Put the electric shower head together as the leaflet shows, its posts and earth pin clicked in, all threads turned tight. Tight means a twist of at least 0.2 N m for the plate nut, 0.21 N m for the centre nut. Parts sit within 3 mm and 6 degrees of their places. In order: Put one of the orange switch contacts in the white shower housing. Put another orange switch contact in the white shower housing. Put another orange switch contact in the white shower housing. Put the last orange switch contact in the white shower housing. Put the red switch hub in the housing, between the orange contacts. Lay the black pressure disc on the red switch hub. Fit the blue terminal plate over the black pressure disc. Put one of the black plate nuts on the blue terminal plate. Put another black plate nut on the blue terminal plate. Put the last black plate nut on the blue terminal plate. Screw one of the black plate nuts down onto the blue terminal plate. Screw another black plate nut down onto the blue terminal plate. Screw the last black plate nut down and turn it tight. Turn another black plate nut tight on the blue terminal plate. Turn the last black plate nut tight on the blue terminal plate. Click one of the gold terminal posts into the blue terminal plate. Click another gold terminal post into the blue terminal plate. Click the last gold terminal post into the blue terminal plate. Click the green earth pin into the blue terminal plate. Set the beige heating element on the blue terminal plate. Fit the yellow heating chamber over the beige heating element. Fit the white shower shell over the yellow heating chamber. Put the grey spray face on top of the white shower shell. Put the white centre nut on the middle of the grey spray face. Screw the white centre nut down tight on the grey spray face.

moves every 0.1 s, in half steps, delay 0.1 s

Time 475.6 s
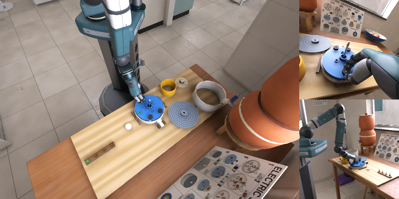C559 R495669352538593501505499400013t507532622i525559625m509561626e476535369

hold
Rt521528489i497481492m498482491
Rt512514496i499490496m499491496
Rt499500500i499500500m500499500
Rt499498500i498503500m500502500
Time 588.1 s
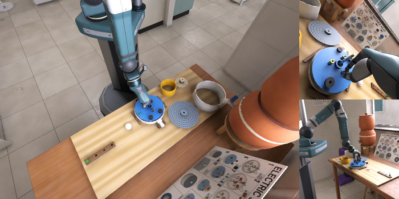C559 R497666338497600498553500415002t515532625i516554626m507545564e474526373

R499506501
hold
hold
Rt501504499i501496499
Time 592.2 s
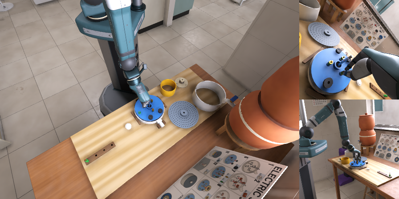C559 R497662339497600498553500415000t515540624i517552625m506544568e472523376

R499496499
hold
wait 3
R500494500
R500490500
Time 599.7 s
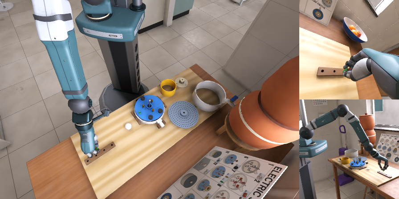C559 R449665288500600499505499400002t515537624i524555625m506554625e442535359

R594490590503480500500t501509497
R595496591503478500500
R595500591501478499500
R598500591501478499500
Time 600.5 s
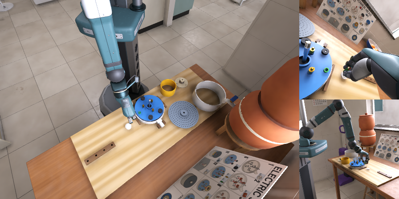C559 R485663324500600499536499407002t515537624i524555626m506555625e464525369

R546502542503488500500
R529500525501492499500
R514500512
hold
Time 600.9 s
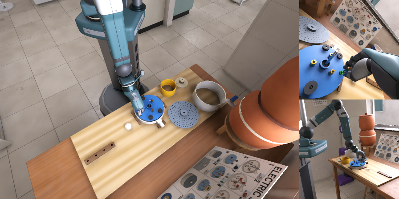C559 R491663330500600500542500409002t515537624i524555626m506555625e468525372

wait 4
R500500500
hold
hold
R500506500
R500512500
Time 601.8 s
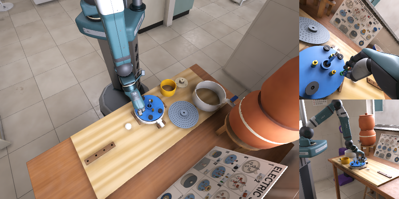C559 R492664330500600500542500409002t515537624i524555626m506555625e468525371

R500514500
R500510500
hold
R499506501
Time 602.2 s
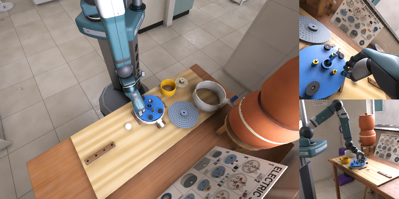C559 R492666330500600500542500409002t515537624i524555625m506554624e469527371

hold
hold
Rt501510497i498493497m500496499
R500506500t501514495i498491496m500494497
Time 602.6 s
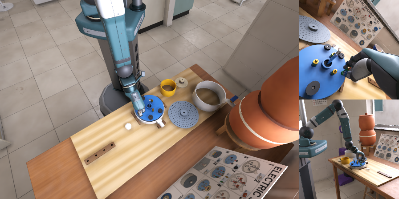C559 R492666330500600500542500409002t515537624i524555625m506554624e469527371

R499508501
R500512503t502515495
R500514503
R498516504
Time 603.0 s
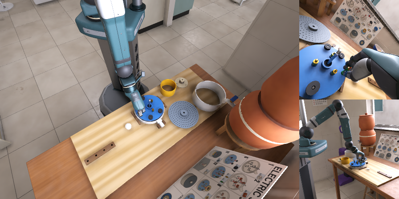C559 R492666330501600500542499409001t514538624i524554625m506554624e469528370

R498518504m500494498
R498520504
hold
hold
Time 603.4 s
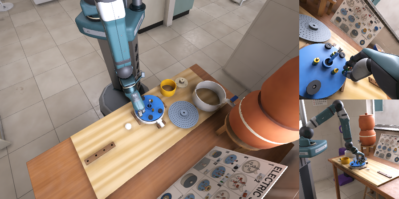C559 R492667330501600499542499409001t514538624i524553625m506555624e469528370

hold
R501504501
R501496501
R501496501
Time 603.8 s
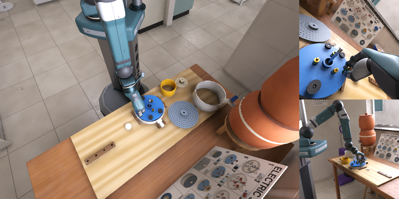C559 R492667330501600500542500409001t514538624i524553625m506555625e469528370

hold
Rt503512496i497493498
Rt503514495i497492497m499493496
Ri497491497m499492496
R500498500t503512496i498492497m500494497
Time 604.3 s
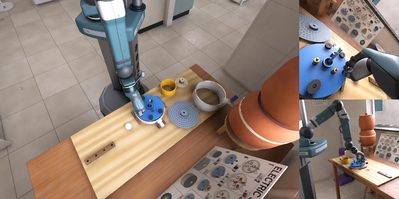C559 R492667330500600500542500409002t514538624i524554625m506555625e469528370

Rt504514495i498491496m500493496
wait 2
Rt502507498i499496499m500496499
Rt499500500i500500501m500500501
Rt500498500i500502500m500502500
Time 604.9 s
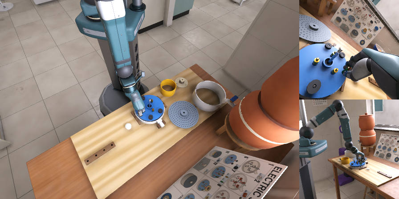C559 R492667330500600500542500409003t514537624i524555626m506555626e469528370

Rt500496500i500504500m500504500
Rt501492500i501511499m500510499
Rt501492500i500512499m500510499
Rt501496500i499507500m500506500
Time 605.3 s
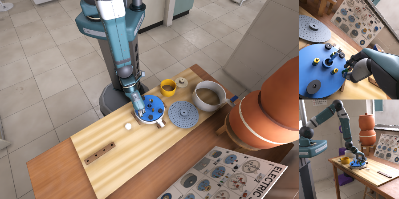C559 R492667330500600500542500409019t515530624i525564625m506564625e469527370

Ri499502500
Ri500499500
Rm500499500
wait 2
R500484500
R500468500
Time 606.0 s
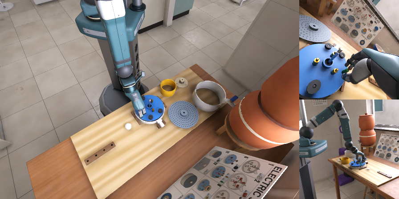C559 R492666330500600500542500409022t515529624i524566625m506565625e469527371

R500464500
R500472500
R500484500
hold
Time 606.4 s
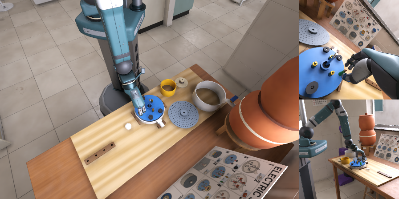C559 R492660330501600500542500409022t515529624i524566625m506565625e467521374

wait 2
Rt500498501i500502501
Rt500490502i499511503m500493496
Rt500476502i496525502m499479476
Rt500467499i493533498m500478459
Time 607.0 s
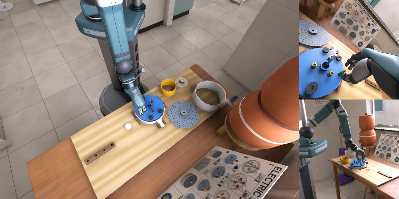C559 R492660330500600500542500409029t515522626i524573627m506560622e467521374

Rt500470497i493527496m500488462
Ri495515496m501500476
Rm501501489
hold
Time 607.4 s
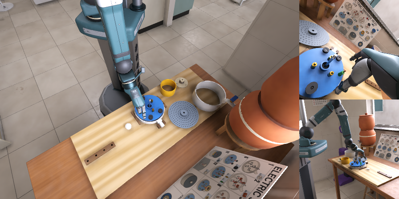C559 R492660330500600500542500409069t515489624i516604624m506544578e467521374

Rm500500498
hold
R504486504t500511501i499489500
R514464514502500496500
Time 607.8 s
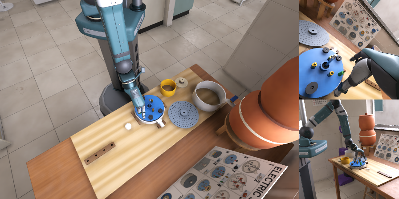C559 R492659331501600500542500409065t515491624i515599626m506544575e467521375

R533444532502502490500t500514501i500490500
R555436555502504482500t500512500i500490500
R573446574503504477500t500512500i500488500
R584466583505502476500t500511500i500490500
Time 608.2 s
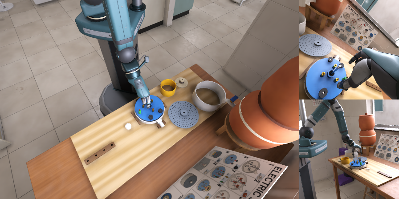C559 R503647341512599501540496408040t515508625i515583626m506544575e469511386

R590486588508500476500t500510500i500496500
R594500590509498475500t500503500i500496500
R594514590511498473500t500502500
R591528590513498473500t500502500
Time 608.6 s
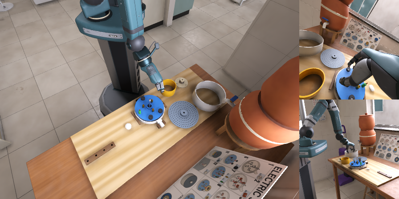C559 R521646359529595507540495408030t515515625i515577626m506544575e479512393

R591542587515498475500t500504499i500495499m500500499
R587554583515496478500t500502500i500499500m500500499
R577562575513496479500t500501500m500499500
R564562564513498482500m500500501
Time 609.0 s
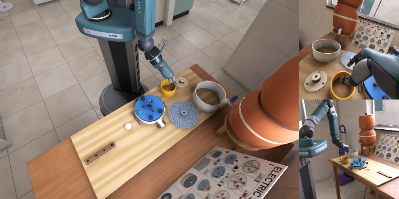C559 R539656376543588517541498409026t515518624i515575626m506543574e495524396

R548554548512500486500
R533540535507500490500
R519522520
R508510509500500497500
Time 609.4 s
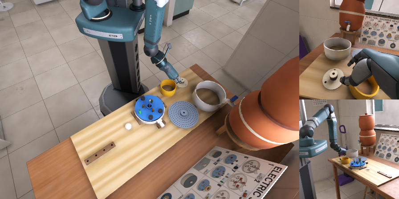C559 R547664383550584523541500409026t515518624i515575626m506543575e504534398

R503502503501500499500
hold
R499500501500500500500
R499500501
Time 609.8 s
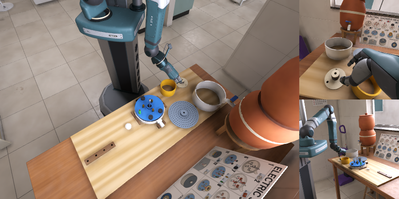C559 R547664384550584523541500409026t515518624i515575626m506543575e504534398

hold
hold
hold
R515512507500496500500
R531526515500492500500
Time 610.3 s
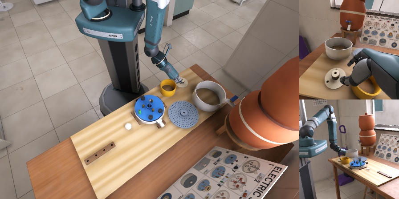C559 R548665384550584523542500409026t515518624i515575626m506543575e505535398

R541536522500490500500
R541538522500492500500
R527534516500494500500
R511528509
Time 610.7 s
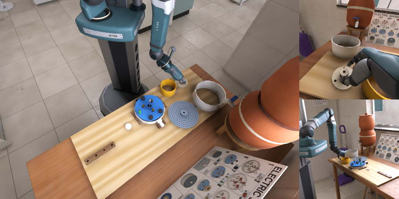C559 R555673389548584526547500412026t515518624i515575626m506543575e510543400

R503516503
hold
hold
hold
Rt500505500i500494500
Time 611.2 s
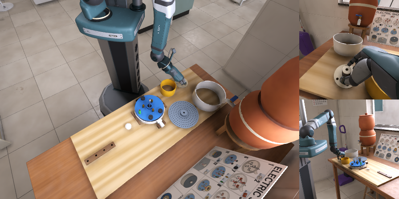C559 R556675389548584526548500412026t515518624i515575626m506543575e511545400

hold
Rt500505500i500494500
Rt500504500i500494500
Rt500504500i500494500
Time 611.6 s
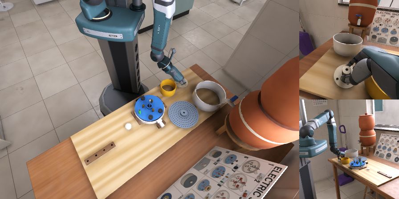C559 R556675389548584526548500412017t515524625i515568626m506543575e511545400

Rt500504500i500493500
Rt500505500i500499500
Rt500503499i500495498m500500499
Rt500507498i501491497m500500497
Rt501510497i502487496
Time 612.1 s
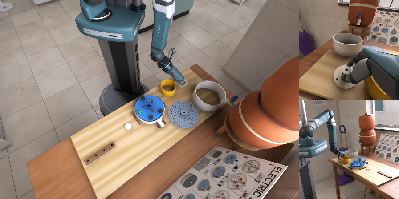C559 R556675389548584526548500412014t515526625i515565626m506544574e511545400

R499482499t501511497i502489497m500500497
R496452496m500500497
R490416490500504500500m500500497
R482388484500506500500m500500497
